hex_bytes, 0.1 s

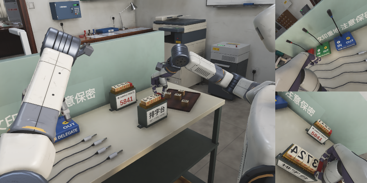R 78 410 912, 0 100 1, -65 -1 76, 16, tips 15 25 124, 16 67 125, 6 45 63, -10 43 56, -22 42 51. L -255 283 529, 0 100 0, 87 0 -49, 96, tips 15 12 123, 21 -106 124, 4 -106 125, -13 -107 122, -28 -104 102. Camera 1295, -2 40 92, 100 5 0

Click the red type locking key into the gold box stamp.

800800808800800800FD8800800800800800800800800800800800800800800800800800800800800800000800800800800800800800800800800800800800800800
